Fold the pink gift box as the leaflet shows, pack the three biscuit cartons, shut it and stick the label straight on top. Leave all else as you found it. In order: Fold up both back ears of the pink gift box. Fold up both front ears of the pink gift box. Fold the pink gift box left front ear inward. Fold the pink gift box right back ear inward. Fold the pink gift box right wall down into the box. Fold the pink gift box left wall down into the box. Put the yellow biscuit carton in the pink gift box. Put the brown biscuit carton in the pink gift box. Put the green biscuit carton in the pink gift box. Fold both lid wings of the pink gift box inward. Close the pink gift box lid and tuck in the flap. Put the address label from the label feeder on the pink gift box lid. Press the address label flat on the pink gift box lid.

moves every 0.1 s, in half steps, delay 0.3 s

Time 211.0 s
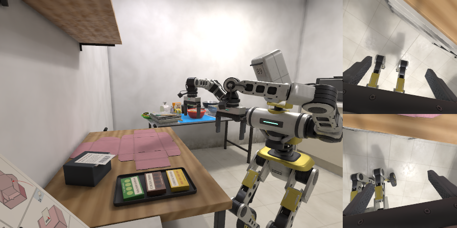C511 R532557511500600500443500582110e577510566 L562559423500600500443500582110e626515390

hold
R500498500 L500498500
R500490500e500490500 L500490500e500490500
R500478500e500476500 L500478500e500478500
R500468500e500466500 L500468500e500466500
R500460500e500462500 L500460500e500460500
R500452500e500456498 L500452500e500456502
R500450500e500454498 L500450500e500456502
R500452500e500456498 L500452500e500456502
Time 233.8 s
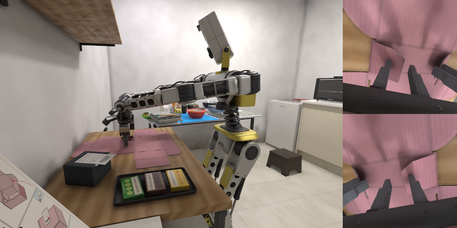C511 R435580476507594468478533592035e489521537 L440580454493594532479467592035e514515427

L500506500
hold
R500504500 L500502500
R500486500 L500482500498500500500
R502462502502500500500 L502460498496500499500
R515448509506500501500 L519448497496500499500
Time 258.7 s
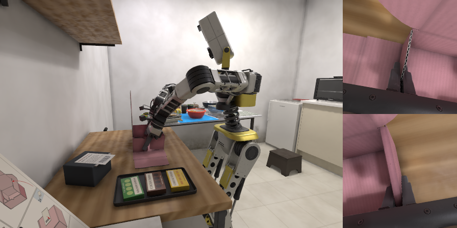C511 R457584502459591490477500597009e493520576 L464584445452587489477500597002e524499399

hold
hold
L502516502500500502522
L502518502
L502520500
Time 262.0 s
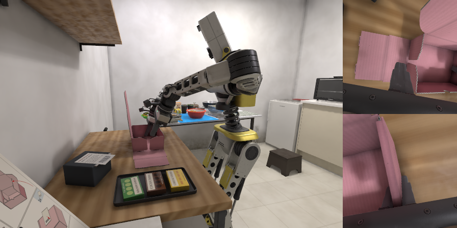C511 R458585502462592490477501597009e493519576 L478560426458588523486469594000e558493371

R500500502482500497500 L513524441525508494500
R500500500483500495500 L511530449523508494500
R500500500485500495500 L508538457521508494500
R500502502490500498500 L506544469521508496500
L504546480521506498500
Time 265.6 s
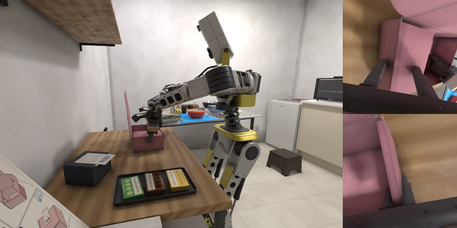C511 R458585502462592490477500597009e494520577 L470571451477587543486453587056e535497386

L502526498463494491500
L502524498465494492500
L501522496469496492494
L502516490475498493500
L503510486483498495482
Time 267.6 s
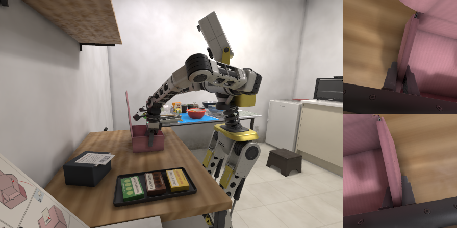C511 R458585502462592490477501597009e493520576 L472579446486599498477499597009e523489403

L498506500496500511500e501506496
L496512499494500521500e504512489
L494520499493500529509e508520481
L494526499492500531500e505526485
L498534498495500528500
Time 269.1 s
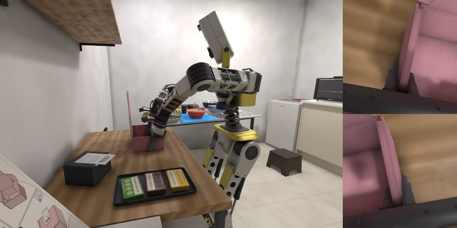C511 R458585502463592491477501597009e493520576 L471585446462592492477499597010e524497399

hold
L498502500500500500500
hold
L494504499
hold
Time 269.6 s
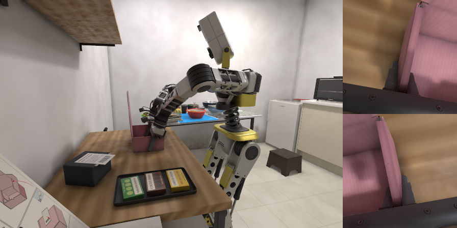C511 R458585502462592490477501597009e493520576 L471585446464593491477500597010e525497399

hold
L500500500500500500500
hold
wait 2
L498502500500500500520
hold
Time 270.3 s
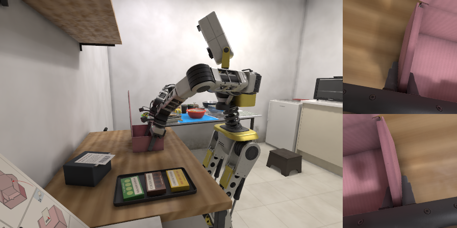C511 R458585502461592490477501597009e494520576 L471585446463593492477500597009e525497398

hold
hold
L498496500500500502500
L501468494499500506500
L504436491499500506500
L503418494
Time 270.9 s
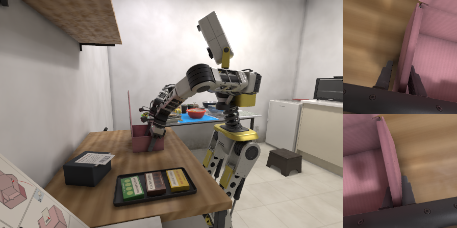C511 R458585502462592490477501597009e494520576 L471585446463593492477500597029e525497398

L501418496498502500500e518448491
L503426484497514495500
L508438465496530491540
L516460448494546489540
L520480436490556486540
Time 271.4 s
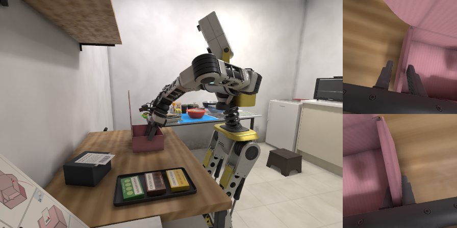C511 R458585502462592490477501597009e494520576 L471566444460591491479501598029e531486393

L520494433488560486514
L520500433491560484500
L520504433491558484500e540506469
L522506435490556486500e535508474
L524508437490554488500e533508477
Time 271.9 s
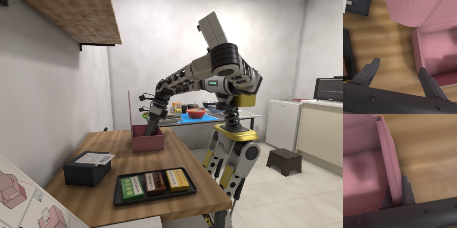C511 R458585502462592490477501597009e494520577 L476558427471596502532508595079e544485381

L527510440490554486500
L529510442490552486500
L528512446492550488500
L530512448492548488500
L530512448492546488500
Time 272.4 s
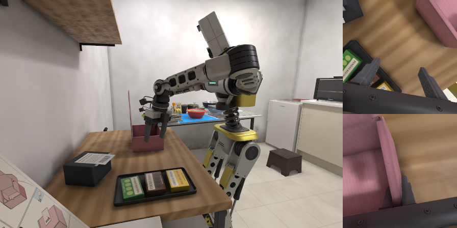C511 R458585502462592490477501597009e494520576 L483561409486599505575508566079e553487375

L531514453492544488500
L531514455494542489500
L530514457495532493500e520502491
L530514461497520495500
L527512462
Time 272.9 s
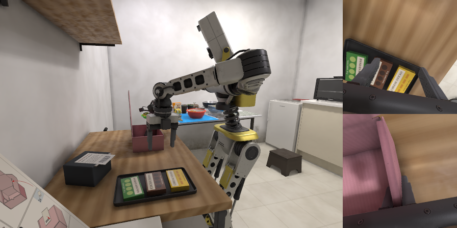C511 R458585502462592490477501597009e494520576 L492564396498600502596502528079e559491371

L525514462
L525514464498500500500
L524512468
L522510469
L520510471
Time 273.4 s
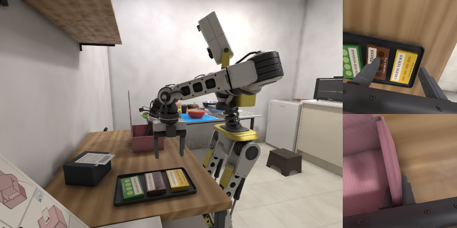C511 R458585502462592490477501597009e494520576 L499567386500600501598500519079e566493368

L511506482
hold
hold
hold
L500518502500500500496
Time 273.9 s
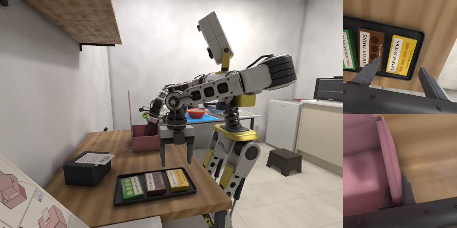C511 R458585502462592490477501597009e494520576 L503570380500600500598500519079e571494367

L500536502
L502544500
L500542500500500500496
L500540502
L500536500500500500497
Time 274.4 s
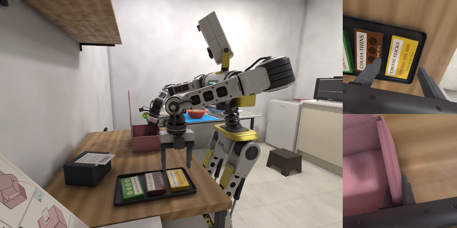C511 R458585502462592490477501597009e494520576 L503576380500600500598500519075e570496367

L500528500e498516500
L500520500e502518498
L500510500
hold
hold
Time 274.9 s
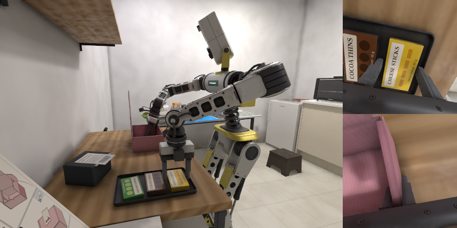C511 R458585502462592490477501597009e493520576 L503585380500600500598500519068e568500367

L500500500500500500496
hold
L500500500500500500496
hold
L500502500500500500496
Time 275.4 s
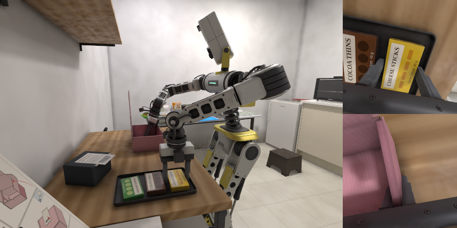C511 R458585502462592490477501597009e494520576 L503585380500600500598500519064e568501367

hold
L500500500500500500496
hold
L500500500500500500505
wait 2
L492440511
L481384527
L456388563500498500500e467460512
L432426593e424460529
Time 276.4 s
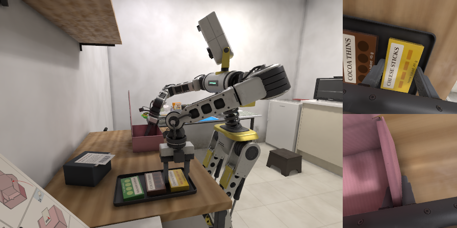C511 R458585502462592490477501597009e494520577 L502576382500600500598500519059e569499367

L423452612500498500500e401468543
L428464619500498500500e406474550
L437476621500498500500e408484557
L445484624e416488562
L455492626502498502500e423492565
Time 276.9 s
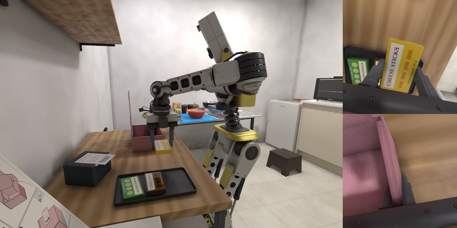C511 R458585502462592490477501597009e493520576 L486560405501600500598500521059e550490376

L463494625502496502500e430490571
L468496622
L468496620500500500500
L469502616
L470510610e452510587
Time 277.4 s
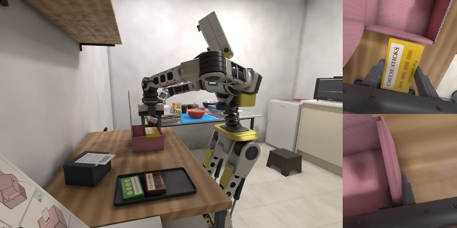C511 R458585502462592490477501597009e493520576 L474558443500600500597500523059e529488395

L473534595e461520580
L479562573e469536568
L487588536e483548538
L495596505e491554515
L499582494e497544504
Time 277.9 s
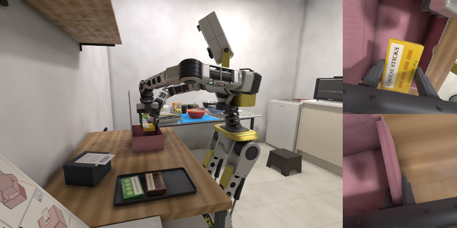C511 R458585502462592490477501597009e494520576 L467565467501600500597499523059e516493417

L499558496
L498536498
L500524498500500500514
L500512498
hold
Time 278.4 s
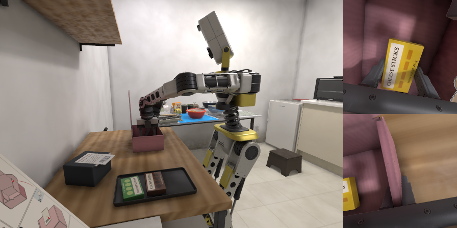C511 R458585502462592490477501597009e494520576 L466584468500600500597500523059e515504421

L500500500
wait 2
L500434498
L503374492e511422474
L514372458
L525406419500500500507
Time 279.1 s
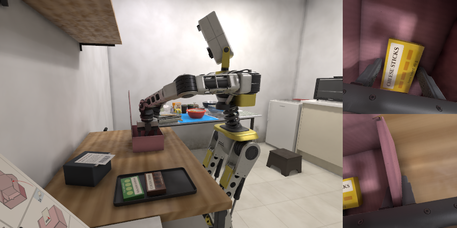C511 R458585502462592490477501597009e493519576 L467584468501600500597499523073e515502420

L530448390
L535482376e558486403
L535500374e560492413
L532502380e563500422
L531504386e561502434
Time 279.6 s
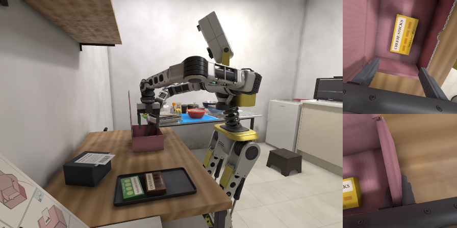C511 R458585502462592490477501597009e493520576 L472559449499600500597501523080e526489398

L528506389
L523510394
L520514400
L513518405
L508522410e533512477
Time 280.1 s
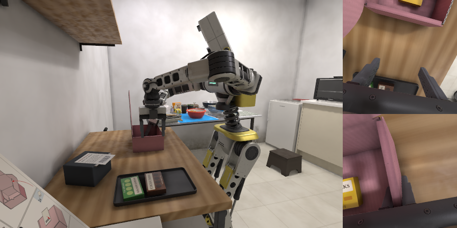C511 R458585502462592490477501597009e494520576 L480560417499600500597501523080e543490380

L505526418e521510486
L502528421
L501526427
L502522435
L501514462
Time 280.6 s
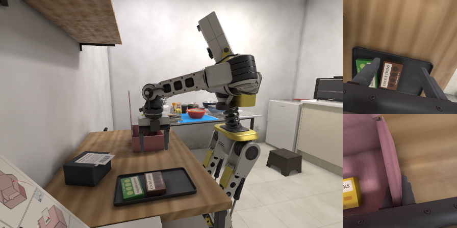C511 R458585502462592490477501597009e493520576 L483566392500600500597500523080e551494374

hold
hold
hold
L500518500500500500496
L500536500
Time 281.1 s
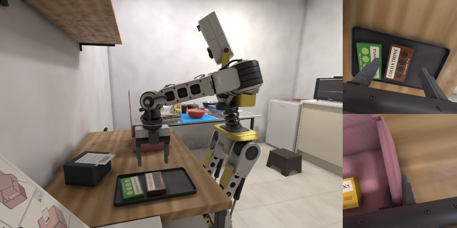C511 R458585502462592490477501597009e493520576 L483570381500600500597500523080e553497373

L498544500500500500496
L498542500
L500540500500500500497e487512506
L500536500
L500528500
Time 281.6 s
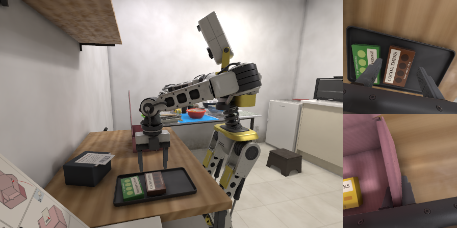C511 R458585502462592490477501597009e493520576 L483577381500600500597500523072e551500374

L500520500
L500510500
hold
hold
L500500500500500500496
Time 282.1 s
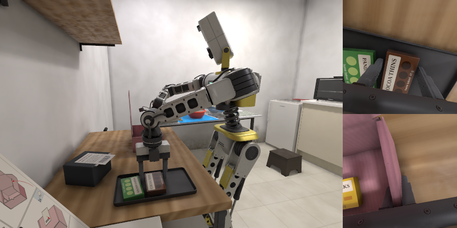C511 R458585502462592490477501597009e493520576 L483585381500600500597500523069e550503375

hold
L500500500500500500496
L500500500500500500496
L500500500500500500496
L500500500500500500496
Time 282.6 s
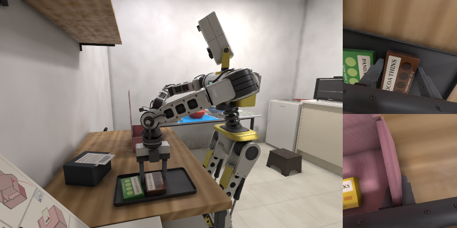C511 R458585502462592490477501597009e493520576 L483585381500600500597500523063e550503375

hold
L500500500500500500496
hold
L500500500500500500505
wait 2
L500440510
L499384528
L498386567e504444503
L497420605
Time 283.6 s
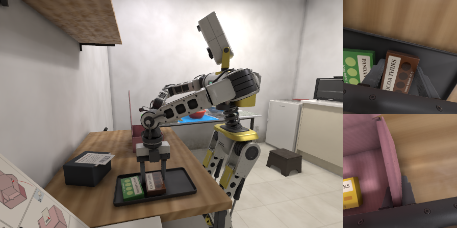C511 R458585502462592490477501597009e493520577 L483584381500600500597500523059e551501374

L491446626
L486464632
L480478631e438478548
L474488630e432480559
L469494626e431488567
